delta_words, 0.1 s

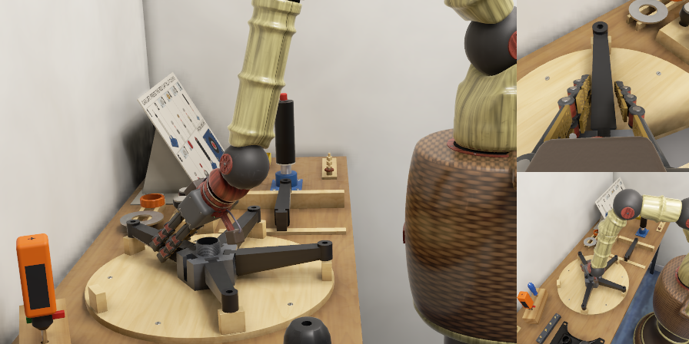R -191 528 1350, -55 68 48, 66 0 75, 37. Base. Camera 582, -1 28 96, 100 4 0

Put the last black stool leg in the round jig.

R up 2 near 1 tipaway 0 open 6 B500500500
